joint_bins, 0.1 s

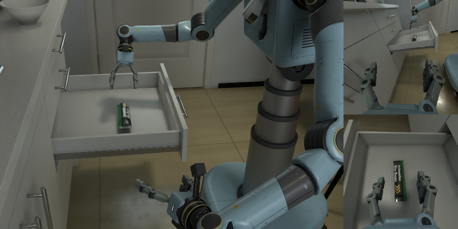R joints 27 28 63 -109 90 -104, 514 -320 141, 10 70 -70, 99 -5 10, 78. L joints 12 39 62 -59 85 -126, 460 355 206, 34 -92 -18, -90 -26 -33, 104. Torso joints 301. Camera 563 1048 800, -15 -85 -50, -99 16 3

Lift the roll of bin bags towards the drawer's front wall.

128 129 132 129 128 130 192 127 129 131 130 127 129 255 121
